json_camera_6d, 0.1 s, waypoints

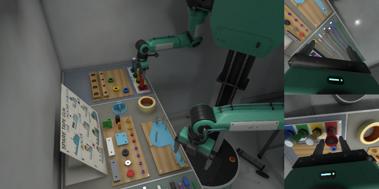R 0 -131 1387, -1 75 66, 36 62 -70, 52. L 181 232 764, 0 75 66, 82 37 -42, 110. Base. Camera 929, 1 -75 -66
{"right": {"position": [0.000, -0.131, 1.387], "rotation": [0.933, -0.232, 0.274, 0.359, 0.620, -0.698], "gripper": 0.052}, "left": {"position": [0.181, 0.232, 0.764], "rotation": [0.565, -0.541, 0.623, 0.825, 0.375, -0.423], "gripper": 0.110}, "base": [0.000, 0.000, 0.000]}

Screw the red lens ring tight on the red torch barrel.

{"right": {"position": [-0.001, -0.132, 1.387], "rotation": [0.669, -0.487, 0.561, 0.743, 0.438, -0.505], "gripper": 0.052}, "left": {"position": [0.181, 0.231, 0.764], "rotation": [0.565, -0.540, 0.624, 0.825, 0.376, -0.422], "gripper": 0.110}, "base": [0.000, 0.000, 0.000]}
